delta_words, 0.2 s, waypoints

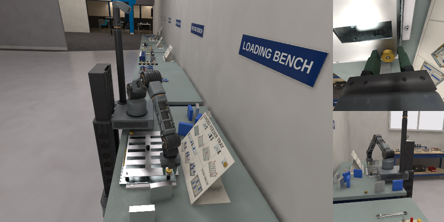R 46 714 682, 0 100 0, 99 0 17, 43. Base. Camera 779, 2 47 88, 100 -4 0

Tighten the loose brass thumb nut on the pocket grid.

R right 0 ccw 29 B500500500
